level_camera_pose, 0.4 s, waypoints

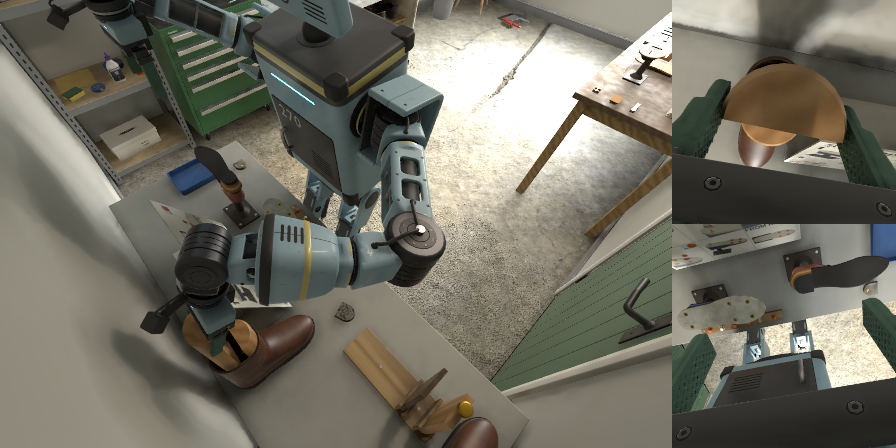R -388 384 630, 0 100 0, -67 0 74, 110. L -234 598 178, -26 94 -21, -64 -1 77, 77. Base. Camera 981, 1 82 57, 100 -1 0
R403596407500600500433500574110 L441649295474594479436499577077 B500500500

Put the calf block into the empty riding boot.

R403596408500600500433500574110 L441671294473594478436499577067
